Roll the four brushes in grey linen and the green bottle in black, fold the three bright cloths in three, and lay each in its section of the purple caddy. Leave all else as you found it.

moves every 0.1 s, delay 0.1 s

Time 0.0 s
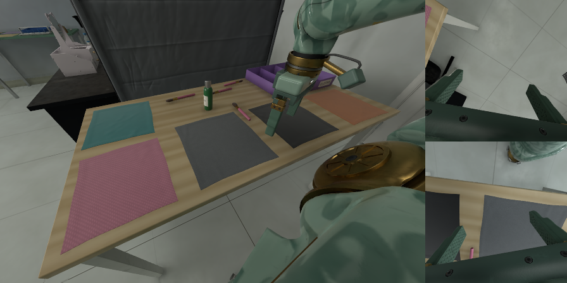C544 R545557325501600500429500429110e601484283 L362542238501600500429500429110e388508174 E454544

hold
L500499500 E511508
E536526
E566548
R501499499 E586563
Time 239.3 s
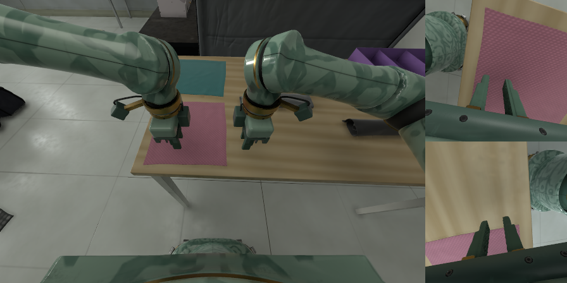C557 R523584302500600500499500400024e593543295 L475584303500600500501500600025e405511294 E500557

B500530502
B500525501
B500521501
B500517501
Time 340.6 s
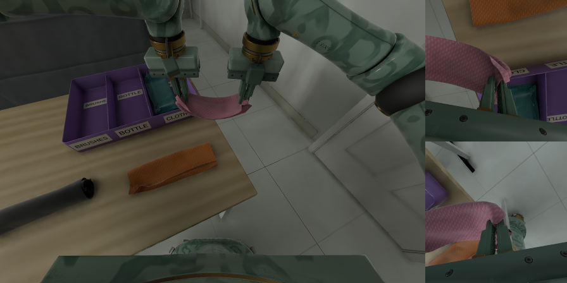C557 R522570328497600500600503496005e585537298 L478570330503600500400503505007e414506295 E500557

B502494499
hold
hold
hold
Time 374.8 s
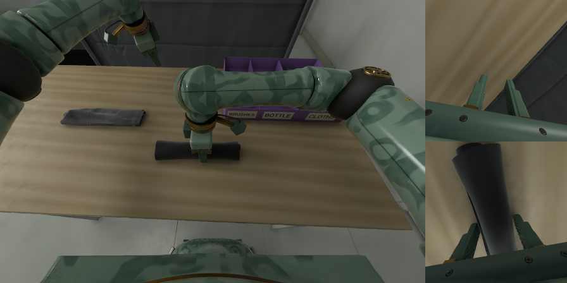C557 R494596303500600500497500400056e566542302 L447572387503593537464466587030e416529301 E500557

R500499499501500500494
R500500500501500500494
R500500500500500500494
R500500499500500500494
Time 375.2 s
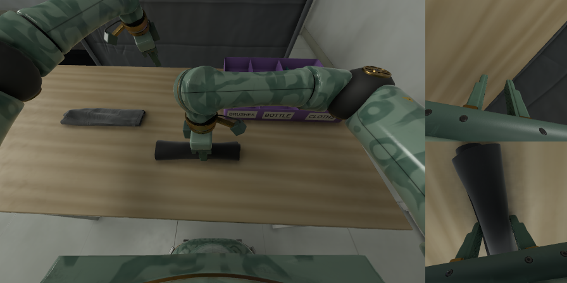C557 R494596303500600500497500400044e566542303 L447572387503593537464466587030e416529301 E500557

R500499499500500500494
hold
R500499500500500500494
hold
hold
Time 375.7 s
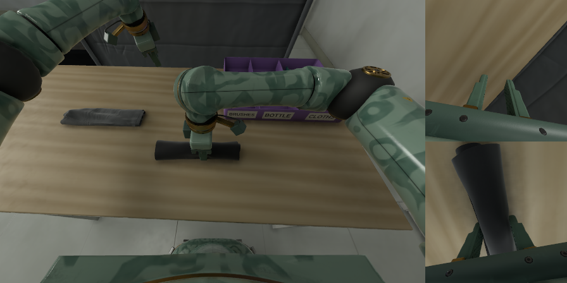C557 R494596303500600500497500400044e566542303 L447572387503593537464466587030e416529301 E500557

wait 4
R500493499
R501487499
R500483498
R500481499
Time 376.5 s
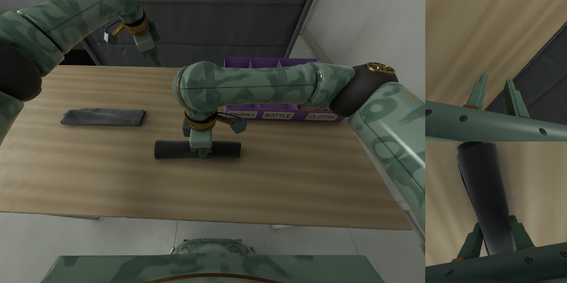C557 R494593303500600500497500400044e566539303 L447572387503593537464466587030e416529301 E500557

R501477500500503500500e502486501
R503475502500506500500e504483500
R505473504500507500500
R507472506500507500500
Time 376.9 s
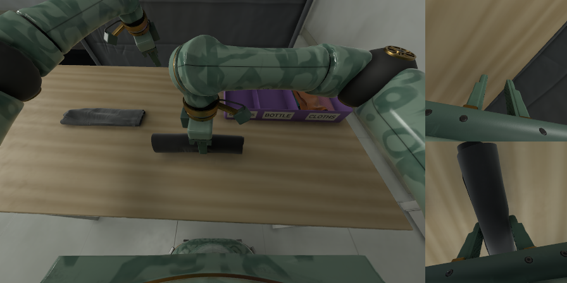C557 R495583303500600500491500400044e567531303 L447572387503593537464466587030e416529301 E500557

R508475507500507500500
R510479508500507500500
R512484510500511500500
R513489512500515500500
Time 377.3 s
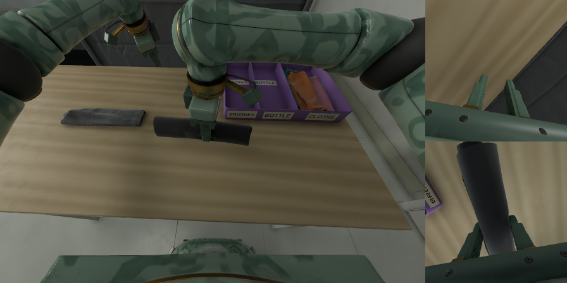C557 R498574307500600500482500402044e570525302 L447572387503593537464466587030e416529301 E500557

R517491516500516500500
R520491519500516500500
R523491522500517500500
R525492524500517500500
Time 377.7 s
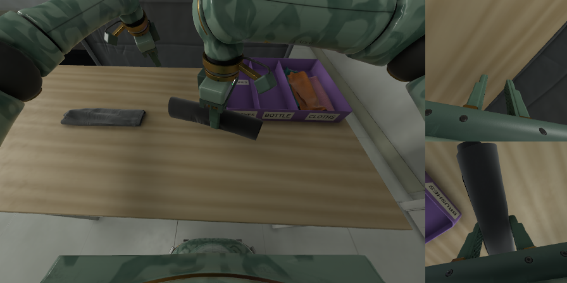C557 R506570313500600500460500409044e576520300 L447572387503593537464466587030e416529301 E500557

R526494525500516500500e517499495
R527494526500516500500e516499495
R528495527500517500500e515499495
R527495527500517499500
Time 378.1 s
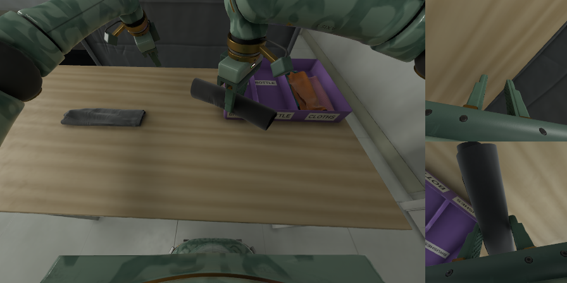C557 R517568324500600500438500422044e584519298 L447572387503593537464466587030e416529301 E500557

R526496527500517499500
R525497525501516500500
R525498524501515500500
R524499524500515500500
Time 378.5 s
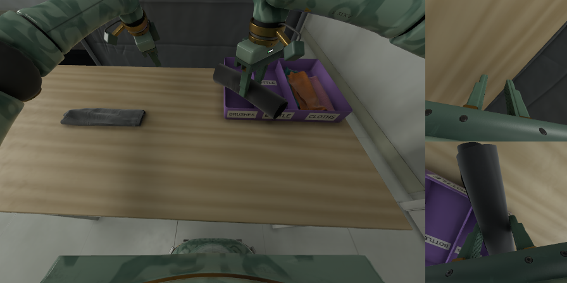C557 R530566337500600500418500442044e589518296 L447572387503593537464466587030e416529301 E500557

R523499524500515500500
R523499524501514500500
R523499524501514500500
R523500524500515500500
